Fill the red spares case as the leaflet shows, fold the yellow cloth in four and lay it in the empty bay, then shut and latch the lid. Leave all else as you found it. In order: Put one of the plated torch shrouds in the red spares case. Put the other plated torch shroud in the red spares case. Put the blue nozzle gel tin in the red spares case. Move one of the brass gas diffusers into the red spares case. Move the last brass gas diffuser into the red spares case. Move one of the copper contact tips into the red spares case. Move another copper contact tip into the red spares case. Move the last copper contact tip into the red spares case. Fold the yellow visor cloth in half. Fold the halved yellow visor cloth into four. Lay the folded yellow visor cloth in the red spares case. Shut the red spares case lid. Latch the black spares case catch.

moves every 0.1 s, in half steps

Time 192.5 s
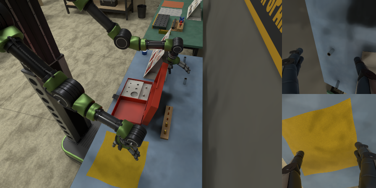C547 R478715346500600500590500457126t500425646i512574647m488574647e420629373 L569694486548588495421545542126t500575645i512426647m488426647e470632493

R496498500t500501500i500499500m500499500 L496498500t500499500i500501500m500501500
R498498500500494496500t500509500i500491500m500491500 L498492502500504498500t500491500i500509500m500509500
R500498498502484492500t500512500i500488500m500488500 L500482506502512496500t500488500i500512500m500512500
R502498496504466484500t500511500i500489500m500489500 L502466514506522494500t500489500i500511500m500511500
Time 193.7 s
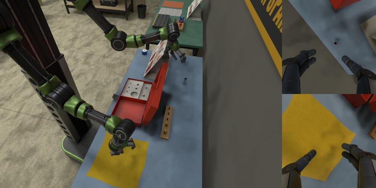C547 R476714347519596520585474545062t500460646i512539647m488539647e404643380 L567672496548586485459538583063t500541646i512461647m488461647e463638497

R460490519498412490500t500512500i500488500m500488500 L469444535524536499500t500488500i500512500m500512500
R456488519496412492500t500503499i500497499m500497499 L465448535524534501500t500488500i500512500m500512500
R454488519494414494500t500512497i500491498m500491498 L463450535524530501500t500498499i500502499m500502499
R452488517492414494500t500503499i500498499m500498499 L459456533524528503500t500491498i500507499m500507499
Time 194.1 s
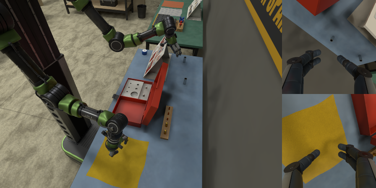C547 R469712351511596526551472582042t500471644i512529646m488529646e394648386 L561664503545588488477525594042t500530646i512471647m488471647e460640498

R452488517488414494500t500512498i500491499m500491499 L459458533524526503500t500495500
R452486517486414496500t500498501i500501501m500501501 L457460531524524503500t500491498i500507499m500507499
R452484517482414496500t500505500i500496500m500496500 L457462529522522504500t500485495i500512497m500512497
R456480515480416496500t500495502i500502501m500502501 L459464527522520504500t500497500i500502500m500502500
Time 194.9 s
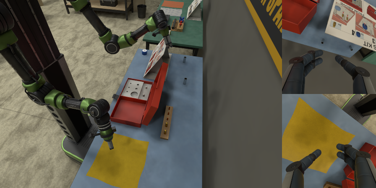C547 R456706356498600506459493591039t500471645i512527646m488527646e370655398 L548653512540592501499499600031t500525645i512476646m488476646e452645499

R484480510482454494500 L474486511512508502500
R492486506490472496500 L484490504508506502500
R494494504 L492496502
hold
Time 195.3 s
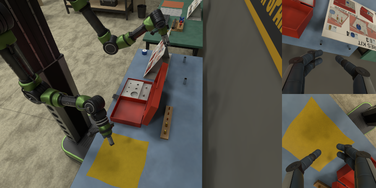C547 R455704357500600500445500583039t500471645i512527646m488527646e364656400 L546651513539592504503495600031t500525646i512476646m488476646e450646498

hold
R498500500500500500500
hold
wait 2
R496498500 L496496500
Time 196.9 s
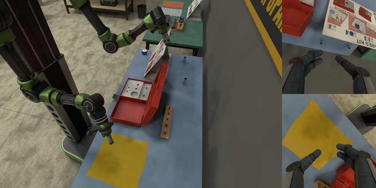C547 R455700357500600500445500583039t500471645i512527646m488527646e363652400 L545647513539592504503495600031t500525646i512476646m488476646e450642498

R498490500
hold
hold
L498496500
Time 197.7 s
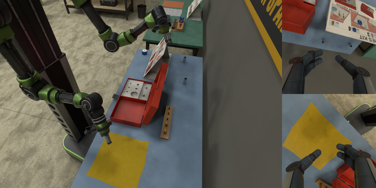C547 R452699357500600501448500586039t500471645i512527646m488527646e364651405 L549645509539592502507494600031t500525646i512476646m488476646e454641499

B506545451
B507553443
B509558437
B510560434
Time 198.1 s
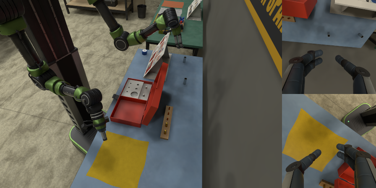C547 R448698363500600500463500593039t500471645i512527646m488527646e368651423 L568646498539592496523495597031t500525646i512476646m488476646e472641502

R498500498 B510560433
B509559434
B508556438
B507550445
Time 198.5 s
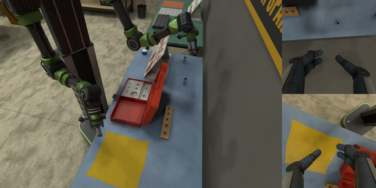C547 R443699369500600500481500598039t500471645i512527646m488527646e375651444 L587646478537592488541495591031t500525646i512476646m488476646e493641501

B506542454
B504533464
B502523475
B501511487
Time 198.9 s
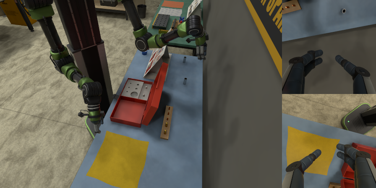C547 R441699374500600500492500600039t500471645i512527646m488527646e382651455 L596646466535592484551495586031t500525646i512476646m488476646e505641499

hold
hold
hold
hold
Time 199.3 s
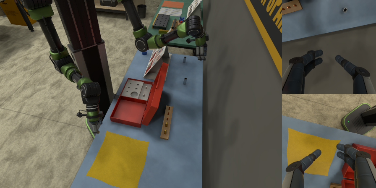C547 R439699373500600500493500600039t500471645i512527646m488527646e382651456 L595646464536592484552495585031t500525646i512476646m488476646e505641499

hold
hold
hold
hold
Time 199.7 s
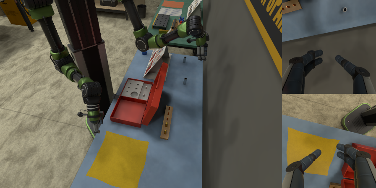C547 R440699374500600500493500600039t500471645i512527646m488527646e382651456 L596646465535592484552495585031t500525646i512476646m488476646e505641499

hold
hold
hold
hold
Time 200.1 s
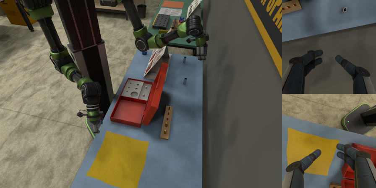C547 R440699373500600500493500600039t500471645i512527646m488527646e382651456 L595646465536592484552495585031t500525646i512476646m488476646e505641499

L497514511499498503500
L495534519500494507500
L491564536500490512500
L489588548500486516500
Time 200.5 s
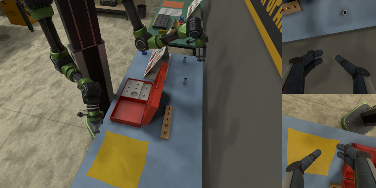C547 R440699373500600500493500600039t500471645i512527646m488527646e382651456 L595651467533593485550497587031t500525646i512476646m488476646e504642501

L488606558501484518500
L487616561501482521500
L488622563502482522500
L488622563503482521500
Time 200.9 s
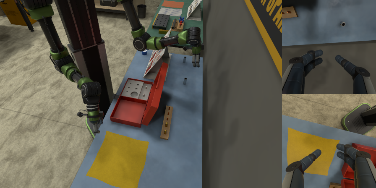C547 R440699373500600500493500600039t500471645i512527646m488527646e382651456 L593670477523597488541502591031t500525646i512476646m488476646e501644506

L488624563503482521500
L486622562505480520500
L487622561505480520500
L486622559505480520500
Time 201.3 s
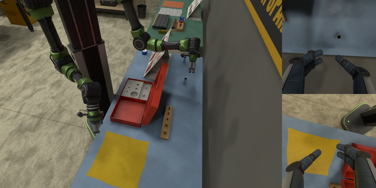C547 R440699373500600500493500600039t500471645i512527646m488527646e382651456 L592691488512599492530504595031t500525646i512476646m488476646e501645509

L487618557504482519500
L488610551503482517500
L491588540504486514500
L492562530503490510500
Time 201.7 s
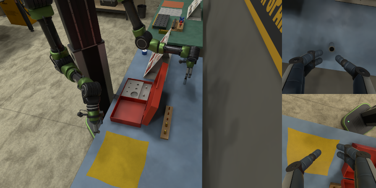C547 R440699373500600500493500600039t500471645i512527646m488527646e382651456 L590711496501600495520504598031t500525646i512476646m488476646e504644510

L494532517503494505500
hold
L497502502
hold
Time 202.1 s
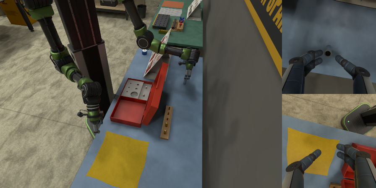C547 R440699373500600500493500600039t500471645i512527646m488527646e382651456 L589715499499600497517503599031t500525646i512476646m488476646e506643510

hold
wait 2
L497514499
L495530499
L495542499
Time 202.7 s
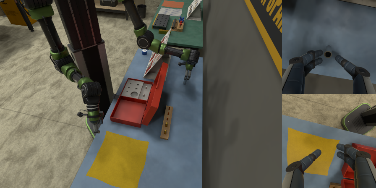C547 R440699373500600500493500600039t500471645i512527646m488527646e382651456 L589717498499600497517503598031t500525646i512476646m488476646e506643510

L496542500
L497528499
L498514501
hold
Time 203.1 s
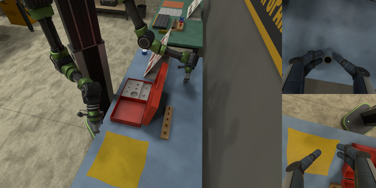C547 R440699373500600500493500600039t500471645i512527646m488527646e382651456 L589723498499600497517503599031t500525646i512476646m488476646e508642509

Lt500496500i500503500m500503500
Lt500495500i500504500m500504500
Lt500495500i500504500m500504500
Lt500495500i500504500m500504500
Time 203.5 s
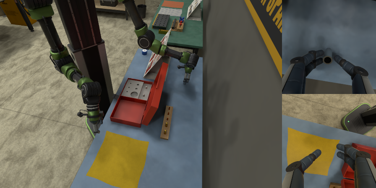C547 R440699373500600500493500600039t500471645i512527646m488527646e382651456 L589723498499600497517503599024t500521646i512479646m488479646e508642509

Lt500495500i500504500m500504500
Lt500495500i500504500m500504500
Lt500495500i500504500m500504500
Lt500499500i500504500m500504500
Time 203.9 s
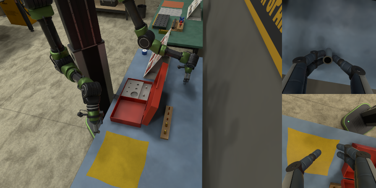C547 R440699373500600500493500600039t500471645i512527646m488527646e382651456 L589723498499600497517503599016t500516646i512483647m488483646e508642509

Lt500497499i500501500m500501500
Lt500493497i500505498m500505498
Lt500487495i500508497m500508497
Lt500487494i500509496m500509496
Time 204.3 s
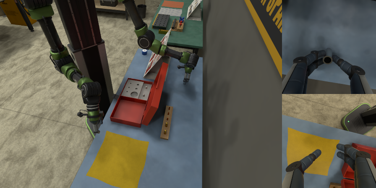C547 R440699373500600500493500600039t500471645i512527646m488527646e382651456 L589723498499600497517503599014t500515645i512484646m488484646e508642509

L497496499t500487495i500510497m500509497
L497484499500502500500
L497470499499506498500m500510497
L495456499499514498500i500511496
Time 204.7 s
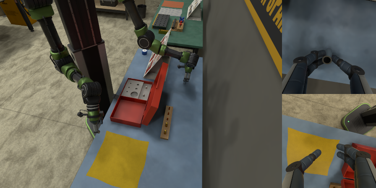C547 R440699373500600500493500600039t500471645i512527646m488527646e382651456 L589722498499600497518503598013t500514645i512483647m488484646e507643510

L491444496499524498500
L486432492500534500500
L484422489502542499500
L478416487502546499500
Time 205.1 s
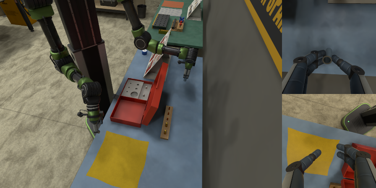C547 R440699373500600500493500600039t500471645i512527646m488527646e382651456 L588711497499600496535504594013t500514645i512484647m488484646e501645511

L475412485501548497500
L471408482499548498500
L467406480499548498500
L464404479500548500500
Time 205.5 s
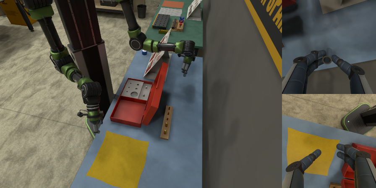C547 R440699373500600500493500600039t500471645i512527646m488527646e382651456 L583696494500600497559503580013t500514645i512484647m488484646e493648513

L458400476500548500500
L451396473500548500500
L445392470500546500500
L436390466500546500500
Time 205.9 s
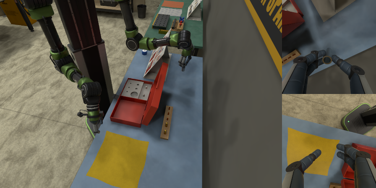C547 R440699373500600500493500600039t500471645i512527646m488527646e382651456 L576679489499600497579502561013t500514645i512484647m488484646e487649514

L431390462500544500500
L423394460500542500500
L415398459498538501500
L406406456498534501500
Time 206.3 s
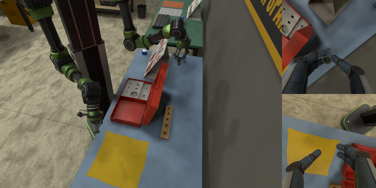C547 R440699373500600500493500600039t500471645i512527646m488527646e382651456 L564661483499600498592502539013t500514645i512484647m488484646e484650514

L400414452498530501500
L392428450498524501500
L384444450499520503500t500489496m500510496
L377466450499516503500
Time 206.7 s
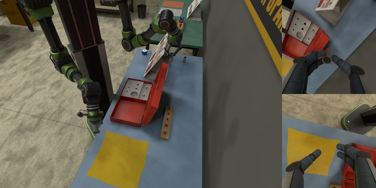C547 R440699373500600500493500600039t500471645i512527646m488527646e382651456 L546648475499600497597501524013t500514645i512484646m488484646e481650513

L374488452501514502500
L375516453
L379542458499504503500
L390570463499500503500
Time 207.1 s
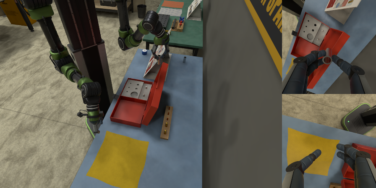C547 R440699373500600500493500600039t500471645i512527646m488527646e382651456 L526649466499600498598501518013t500514645i512484646m488484646e473651517

L403590469499496503500
L417606477499492503500
L430618481499488503500
L444626484499484503500
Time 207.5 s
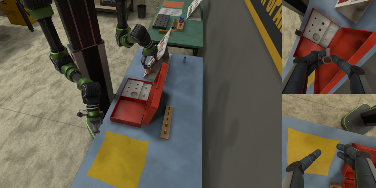C547 R440699373500600500493500600039t500471645i512527646m488527646e382651456 L511665462498600498598502521013t500514645i512484646m488484646e467651529

L455632487499480503500
L465634493498476501500
L475634496500472500500
L485630498500470500500
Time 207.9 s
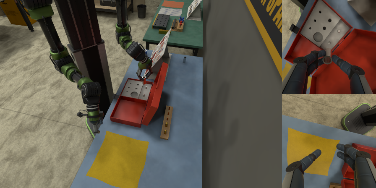C547 R440699373500600500493500600039t500471645i512527646m488527646e382651456 L504688460497600498594503533013t500514645i512484646m488484646e466650536

L492620498501470502500
L496596500501474502500
L498568501500480500500
L499536503500488500500
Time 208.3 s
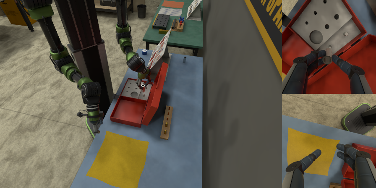C547 R440699373500600500493500600039t500471645i512527646m488527646e382651456 L503706459497600499588503548013t500514645i512484646m488484646e466650535

hold
hold
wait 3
L500500500
hold
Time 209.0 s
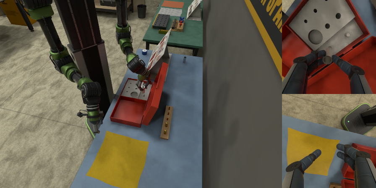C547 R440699373500600500493500600039t500471645i512527646m488527646e382651456 L504708459497600499587503550013t500514645i512484646m488484646e466650534

L501500502
L501498502
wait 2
L501510502
L504522502
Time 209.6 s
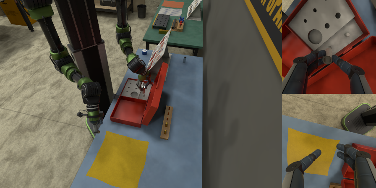C547 R440699373500600500493500600039t500471645i512527646m488527646e382651456 L504708459497600499587503550013t500514645i512484646m488484646e466650534

L504528502
L502526503
L499522503
L499518503
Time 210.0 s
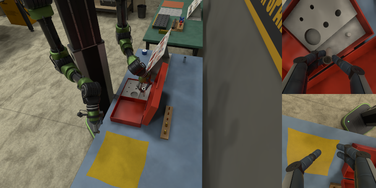C547 R440699373500600500493500600039t500471645i512527646m488527646e382651456 L505713459497600499587503550013t500514645i512484646m488484646e466650534

hold
L498504501
hold
hold
hold
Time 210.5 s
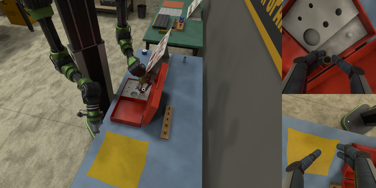C547 R440699373500600500493500600039t500471645i512527646m488527646e382651456 L504715459497600499587503550013t500514645i512484646m488484646e466650534

L499506503
L499512503
L499516503
L498514501t500492497i500509497m500507497
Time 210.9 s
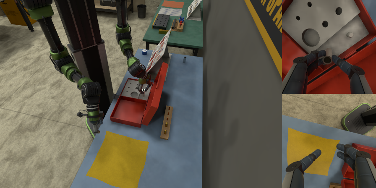C547 R440699373500600500493500600039t500471645i512527646m488527646e382651456 L505717460497600499587503550013t500514645i512484646m488484646e466650534

Lt500497499i500503499m500503499
L498504501t500501500i500499500m500499500
Lt500502500i500498500m500498500
Lt500503500i500496500m500497500
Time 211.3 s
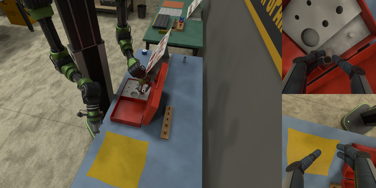C547 R440699373500600500493500600039t500471645i512527646m488527646e382651456 L504718459497600499587503550017t500516646i512482647m488482646e466651534

Lt500504500i500496500m500496500
Lt500506500i500495500m500495500
Li500498500m500497500
Li500499500
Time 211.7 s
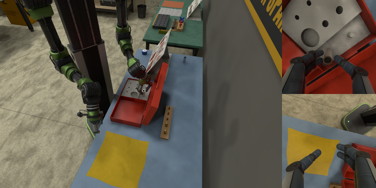C547 R440699373500600500493500600039t500471645i512527646m488527646e382651456 L504718459497600499587503550027t500523646i512478647m488478646e466651534

hold
L498496501t500503500i500498500m500498500
L499480503
L499458503500502500500
L502428503501508497500
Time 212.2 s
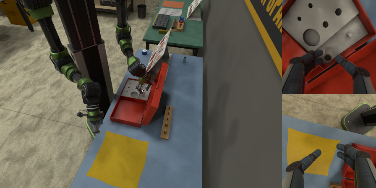C547 R440699373500600500493500600039t500471645i512527646m488527646e382651456 L505714460497600499587503549032t500525646i512476647m488476646e466650534

L502402503501516495500
L504380507502522492500
L506368510503526489500
L513362513504528486500
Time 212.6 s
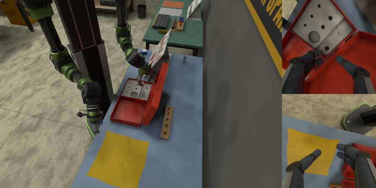C547 R440699373500600500493500600039t500471645i512527646m488527646e382651456 L506694460502600500593498538032t500525646i512476647m488476646e466650536

L521362516507530484500
L533364516509528483500
L547370516511524484500
L567382519512514488500
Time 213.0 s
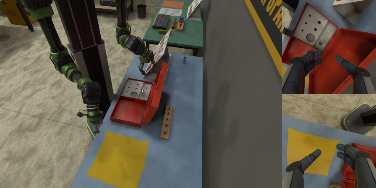C547 R440699373500600500493500600039t500471645i512527646m488527646e382651456 L512671463511599503597489523032t500525646i512476647m488476646e466650535

L586396523514506492500
L604420534511494498500
L615442548507486503500
L617466568500480507500
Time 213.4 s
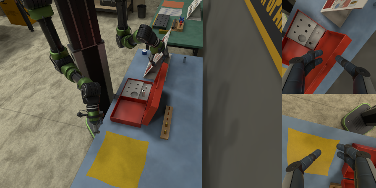C547 R440699373500600500493500600039t500471645i512527646m488527646e382651456 L529658469511599509596488525032t500525646i512476647m488476646e469651524

L613484584494478510500
L605500598490476511500
L598512607489474509500
L590524609488474507500
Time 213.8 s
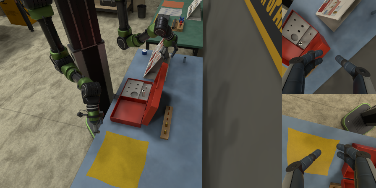C547 R440699373500600500493500600039t500471645i512527646m488527646e382651456 L547658484503600504592496539032t500525646i512476647m488476646e472651520

L586536610491476505500
L578548607495476503500
L572560606497478502500
L568568606500478500500
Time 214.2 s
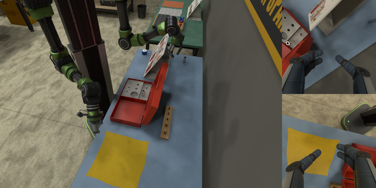C547 R440699373500600500493500600039t500471645i512527646m488527646e382651456 L560666502499600500586500551032t500525646i512476647m488476646e474651520

L565572606499478498500
L565572606501480497500
L562572605499480498500
L560570602499482498500
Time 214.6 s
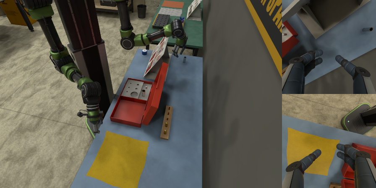C547 R440699373500600500493500600039t500471645i512527646m488527646e382651456 L572678520499600500580501560032t500525646i512476647m488476646e477651521

L553566594499482498500
L543552577499486498500
L530538554502490499500
L517522532502494499500
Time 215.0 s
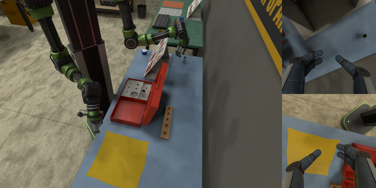C547 R440699373500600500493500600039t500471645i512527646m488527646e382651456 L579687532499600499575501566032t500525646i512476647m488476646e482650522

hold
hold
hold
hold
hold
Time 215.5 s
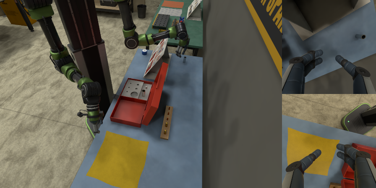C547 R440699373500600500493500600039t500471645i512527646m488527646e382651456 L580688533500600500574500567032t500525646i512476647m488476646e482650522

R498498501504500500500 L504508514499496498500
R497496499510500497500 L513520530499490498500
R497496499519500493500 L525536555500482500500
R498494497528500493500 L538550575500476500500
